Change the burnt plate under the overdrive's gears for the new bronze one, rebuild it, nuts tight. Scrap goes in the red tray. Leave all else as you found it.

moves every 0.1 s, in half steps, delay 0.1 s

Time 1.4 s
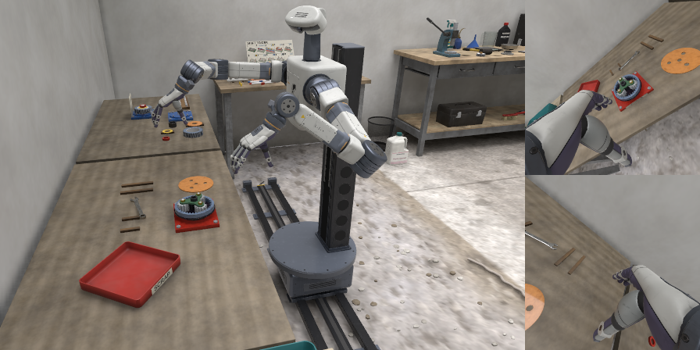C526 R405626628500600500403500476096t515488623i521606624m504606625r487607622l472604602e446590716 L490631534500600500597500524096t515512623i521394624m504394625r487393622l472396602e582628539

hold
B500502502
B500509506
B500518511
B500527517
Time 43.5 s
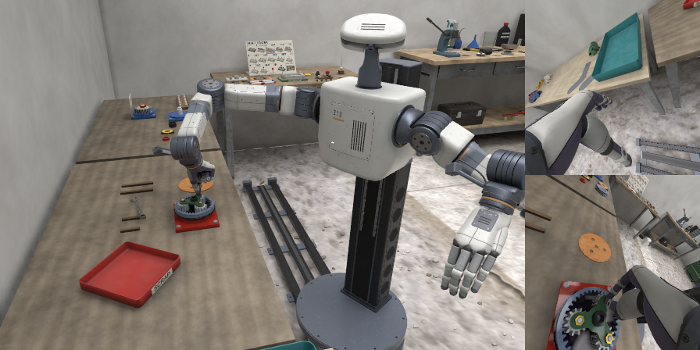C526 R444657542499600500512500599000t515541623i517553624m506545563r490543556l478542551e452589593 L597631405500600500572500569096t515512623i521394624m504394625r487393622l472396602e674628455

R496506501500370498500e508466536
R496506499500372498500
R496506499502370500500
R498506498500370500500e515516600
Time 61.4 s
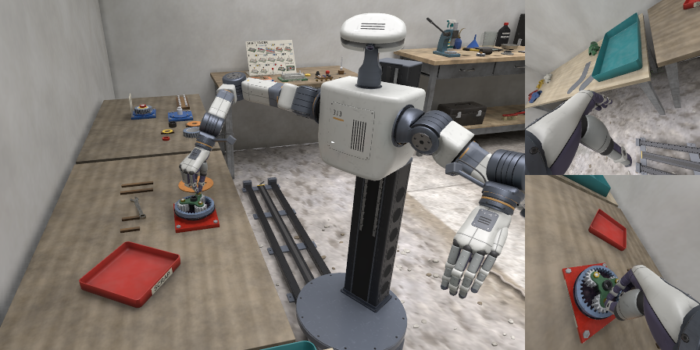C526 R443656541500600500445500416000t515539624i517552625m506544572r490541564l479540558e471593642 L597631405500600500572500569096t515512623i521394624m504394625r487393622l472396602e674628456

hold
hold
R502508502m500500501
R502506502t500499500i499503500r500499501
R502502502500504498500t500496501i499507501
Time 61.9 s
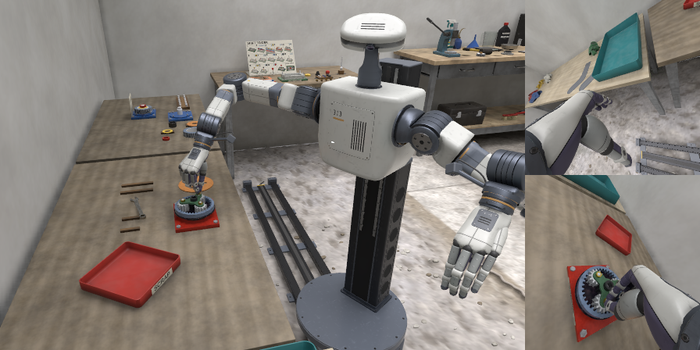C526 R443656542499600500451500413000t515538624i517552625m506544573r490541565l479540559e471594643 L597631405500600500572500569096t515512623i521394624m504394625r487393622l472396602e674628456

R502500500500524498500t500493500i499510500m500500501l500499501
R502500500500548500500i499510501r500500501
R500498500500574500500t500496500i499509501e478498474
R500496500500590500500i499503500
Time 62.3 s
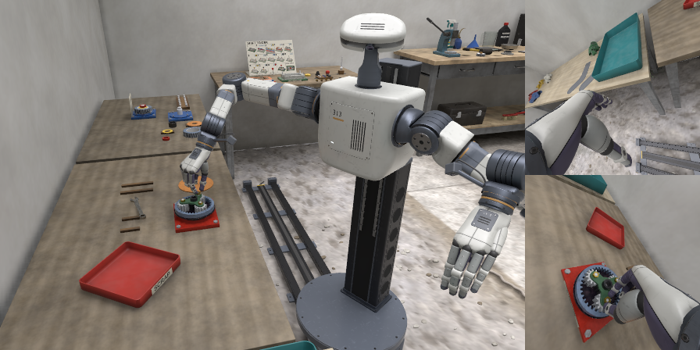C526 R444656542500600500433500425005t515532624i516561625m506544574r490540566l478539559e471593642 L597631405500600500572500569096t515512623i521394624m504394625r487393622l472396602e674628456

R500496498500602500500e453492431
R500498498502614500500
R500500498502624500500
R500500498502628500500e446476367
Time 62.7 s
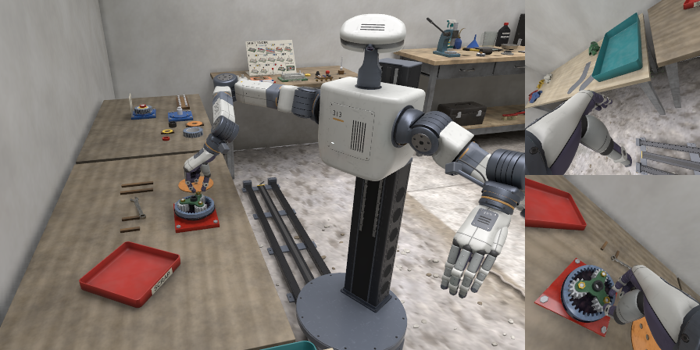C526 R444655542501600500401501488007t515531624i515563625m506544574r490540566l478539560e463592630 L597631405500600500572500569096t515512623i521394624m504394625r487393622l472396602e674628455

R500500498502630500500
R500498498502630500500e471472375
R502500500502630498500e484456390
R500498500502628498500e494448404
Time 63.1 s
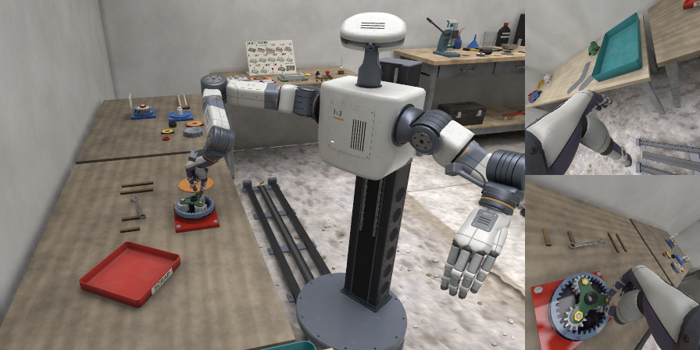C526 R444656542500600499427501568007t515531624i515563625m506544574r490540566l478539560e454588606 L597631405500600500572500569096t515512623i521394624m504394625r487393622l472396602e674628456

R500496500502630498500e498470429
R500498498502630500500
R500500500500630500500
R500500500500628500500e498516500
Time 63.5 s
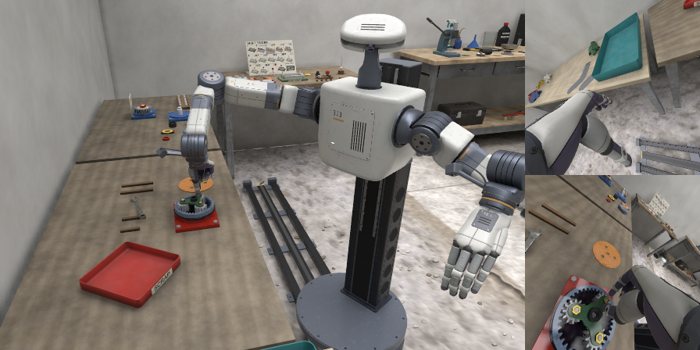C526 R444655541499600500507500600007t515531624i515563625m506544574r490540566l478539560e453582592 L597631404500600500572500569096t515512623i521394624m504394625r487393622l472396602e674628455

R500498502500628498500
R500498500500628500500
R500500500500628500500
R498500500500628500500
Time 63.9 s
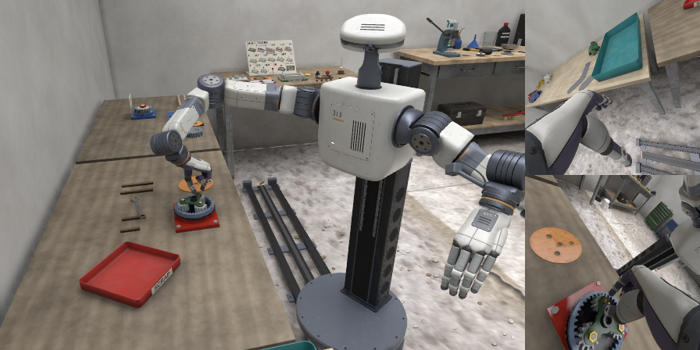C526 R444655541500600500581500558007t515531624i515563625m506544574r490540566l478539560e453586594 L597631404500600500572500569096t515512623i521394624m504394625r487393622l472396602e674628455

R498500502498628500500
R500500502498628502500
R500500502500628502500
R500498500500628500500
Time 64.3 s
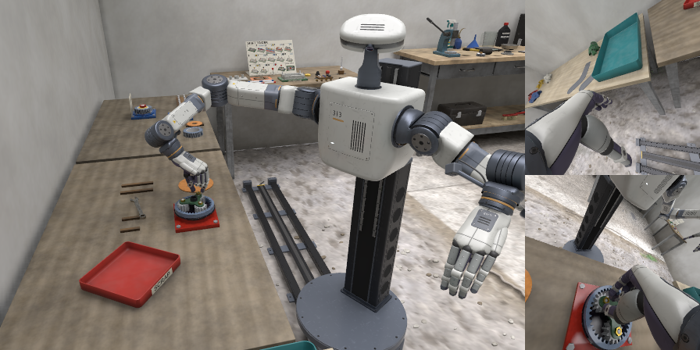C526 R443655541500600501597500475007t515531624i515563625m506544574r490540566l478539560e455589610 L597631404500600500572500569096t515512623i521394624m504394625r487393622l472396602e674628455

R500498500498626500500
R502500502498624502500
R502500502500616502500
R502500500500602502500
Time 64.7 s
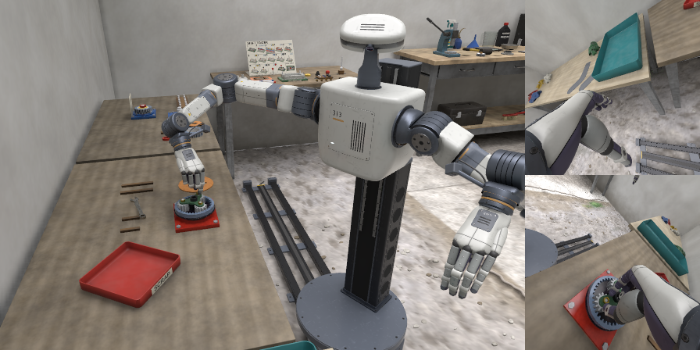C526 R443655542501600501545501411007t515531624i515563625m506544574r490540566l478539560e463592630 L597631405500600500572500569096t515512623i521394624m504394625r487393622l472396602e674628455

R502500498498590502500
R502500498498578502500e526502537 Le500500500
R502500498498550502500e513488516 Le500498500
R498500498498526500500e506478503
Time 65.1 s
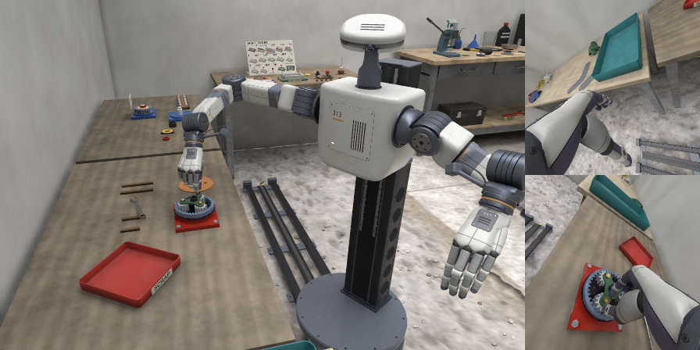C526 R443655542501600500488500401007t515531624i515563625m506544574r490540566l478539560e470594641 L597631405500600500572500569096t515512623i521394624m504394625r487393622l472396602e674628455

R495502503500510500500e502478500 Le502498500
hold
R500500502500502500500
hold
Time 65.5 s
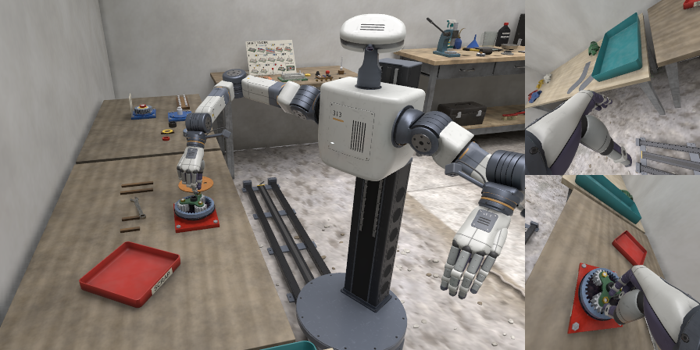C526 R443655542500600500481500402007t515531624i515563625m506544574r490540566l478539560e471590642 L597631405500600500572500569096t515512623i521394624m504394625r487393622l472396602e674628456

hold
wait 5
Rt500506500i500496500
R500502500500498500500
R500504498t500506500i500496500
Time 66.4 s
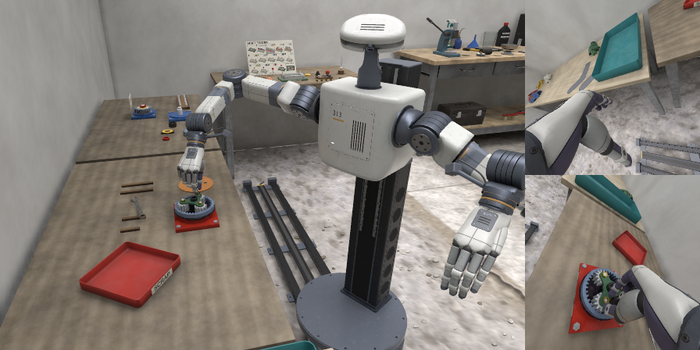C526 R443655542501600500480500402004t515534625i515561625m506544574r490540566l478539560e471590642 L597631405500600500572500569096t515512623i521394624m504394625r487393622l472396602e674628455

R500504498t500501500i500499500
R500506500t501505499i501496499m500500499r500500499l500501499
R502508500500498500500t500501500i500497500m500499500r499500500l501500500
R502508500502478502500t500504499i500497499
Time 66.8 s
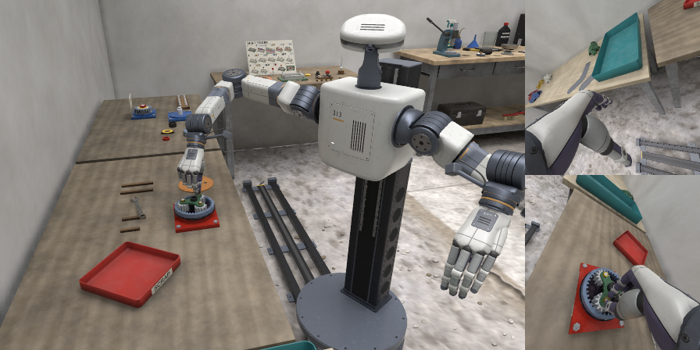C526 R443656542501600500481500402000t515538624i516557625m506544574r490540566l478539559e471590642 L597631404500600500572500569096t515512623i521394624m504394625r487393622l472396602e674628455

R502508498502454502500t501507498i501494498m500500497r500501498l500500498e486502485
R500508498500430500500t501509497i501492497m500500497r500500497l501500497e478502472
R500508500500418498500m500500497e470508460
R500508500500408498500t501507498i501494498m500500497r500500497l501501497e463498443
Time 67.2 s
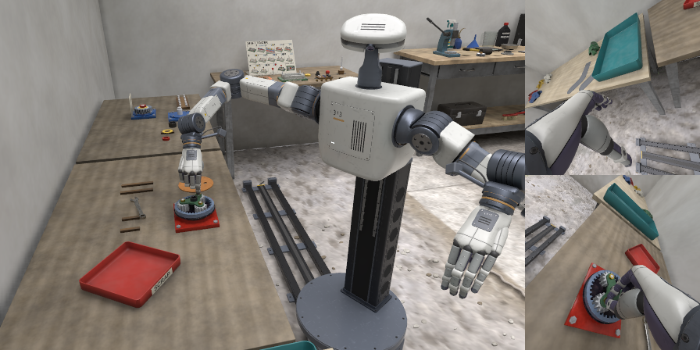C526 R443656541499600500515500401000t515542623i517553624m506543571r490540564l479539557e469590639 L597631405500600500572500569096t515512623i521394624m504394625r487393622l472396602e674628455

R502508500500394498500m500500497r500500497l501500497e456496425
R502508500500380498500m500500497l500500498e451488404
R502508498500374498500t500505498i501495498m500500497r500500497l500500498e452488390
R502508500500372500500i500496499m500500497l500500498e458492387
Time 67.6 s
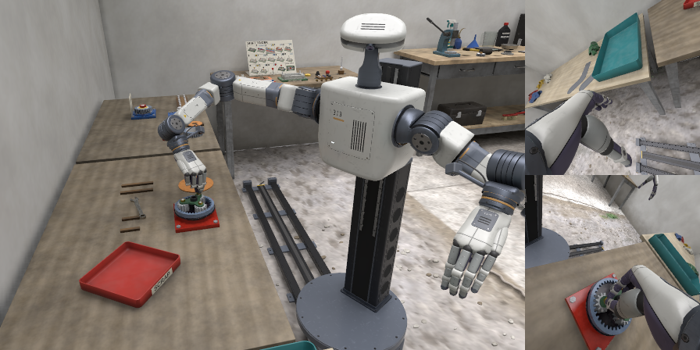C526 R444656541500600500577500436000t515542623i517553624m506544568r490540561l479539554e461589626 L597631405500600500572500569096t515512623i521394624m504394625r487393622l472396602e674628456

R502508500500372500500t500504498i500497499m500500497r500501497l500501498e468492391
R502508500502374500500m500500497e475492394
R500508500502374498500m500501498r500501499l500501499e484490404
R500508502502374498500t500506498i500496499r500501499l500501499e492482417
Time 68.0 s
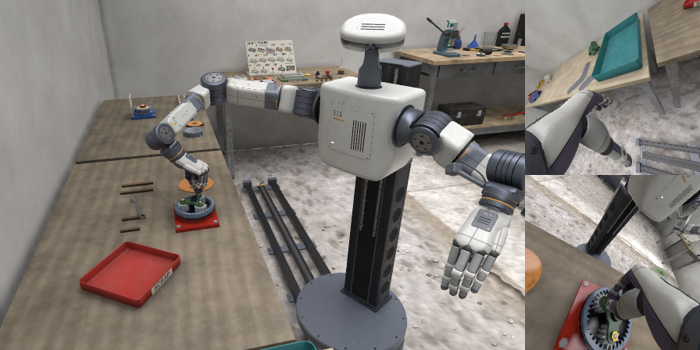C526 R444656541499600499599501516000t516541623i517553624m507544564r490541557l479540552e454586605 L597631405500600500572500569096t515512623i521394624m504394625r487393622l472396602e674628456

R500508502502374500500t500507498i501495499m500501499e497480435
R500508502502372500500r499501499l500501499e500480451
R498508502502374500500i501496498r499501499e501484468
R498508502502372498500t500505499i500498499e503480484
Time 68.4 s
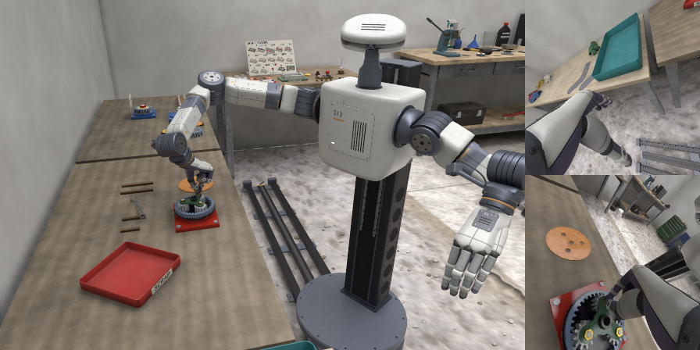C526 R444656542500600499553501585000t516541623i517552624m507545563r490542557l478541551e453583592 L597631404500600500572500569096t515512623i521394624m504394625r487393622l472396602e674628455

R496508501502374500500t500504499i500499499r500501500l500500501
R496508501502372500500m500500501
R498508502500374500500t500503499r500500501
R498508502500374498500
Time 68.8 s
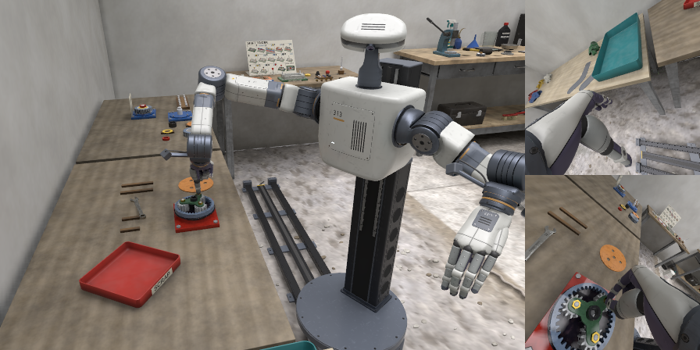C526 R444656542500600500471500596000t515542623i517553624m507545564r490543557l478542552e454579592 L597631404500600500572500569096t515512623i521394624m504394625r487393622l472396602e674628456

R498508502500374500500t500504498i500496499
R498508500500372500500t501505498i501496499l501500500e514516598
R500510500500372500500t501506498i501495499m500500499r500501499e521546617
R498508500500374500500e533556629
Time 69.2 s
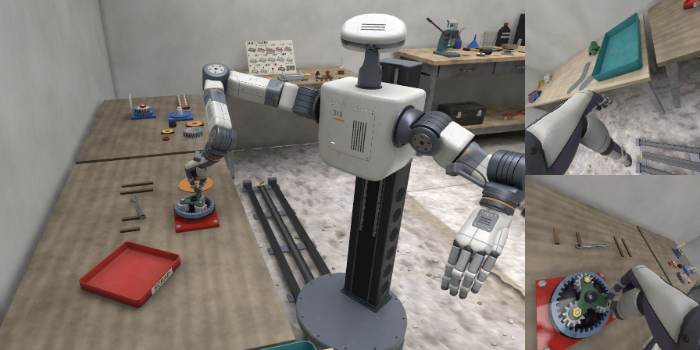C526 R443656542500600500409500541000t515541623i517553624m507545564r490542557l478542552e455579606 L597631405500600500572500569096t515512623i521394624m504394625r487393622l472396602e674628456

R498508500500374500500l500500499
R500508500500376500500t501506498i501497498
R500508500500386500500t501504499i500498499
R500508500500396500500i500499499l501500501
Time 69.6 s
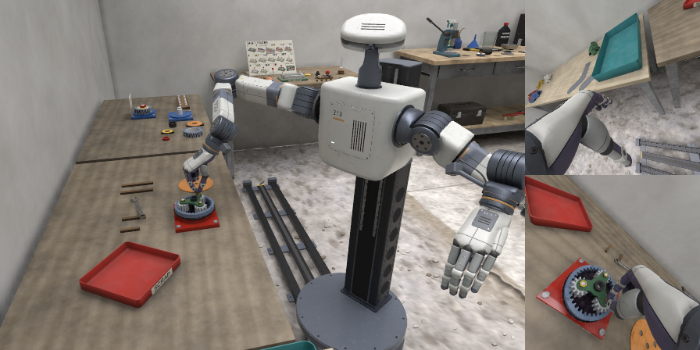C526 R443656542500600500409501460000t515541623i517553624m507545563r490543556l478542551e463588631 L597631405500600500572500569096t515512623i521394624m504394625r487393622l472396602e674628456

R500508500498410500500t500505498i500497499m500500501r500500501
R500508500498422500500t501506498i501496499
R500508500498448500500i501495499m499500500r500500499
Rt501507498m500500499l500500499
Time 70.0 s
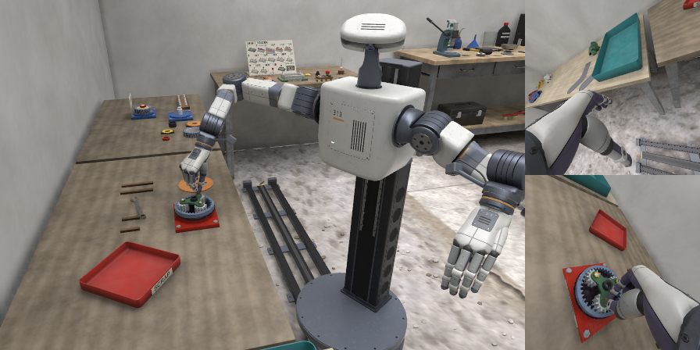C526 R443656542500600500446500416000t515541623i517553624m507545564r490543557l479542552e471593642 L597631405500600500572500569096t515512623i521394624m504394625r487393622l472396602e674628456

R500508500500492500500
Rt501506498
Rt501504499i500498499
Rt501503499i500499499m500500501r500500501l500500501
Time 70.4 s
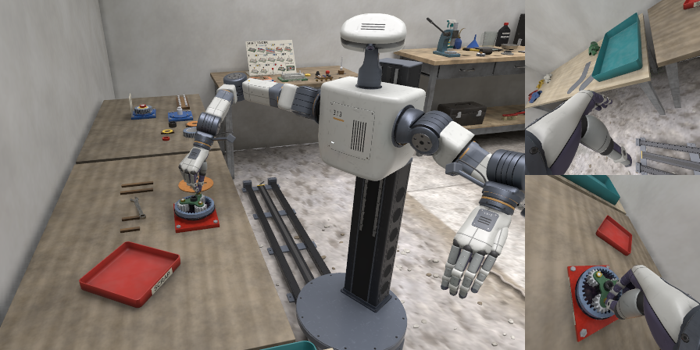C526 R443656542500600500451500413000t515541624i517553624m507545563r490543556l478542551e471594643 L597631405500600500572500569096t515512623i521394624m504394625r487393622l472396602e674628456

R500504500t500499500i499502500m500499503r500499502l501499502
R500500502500506500500t500494500i499507501m500499504r500499504l501498505
R500500500500528500500t500490501i499509501m500499505r500499505l501497505
R500498500500552500500t500489501m499499508l500499506
R500496500500574500500i499504501e476496472
